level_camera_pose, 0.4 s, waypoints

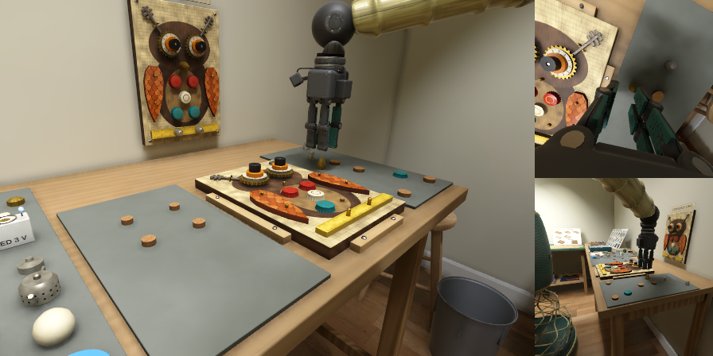R 128 148 675, -1 100 -1, 67 1 74, 29. Camera 1008, 1 34 94, 100 -3 0
R532537419499600499567501574029

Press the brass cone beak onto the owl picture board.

R534539423500600500568500574029
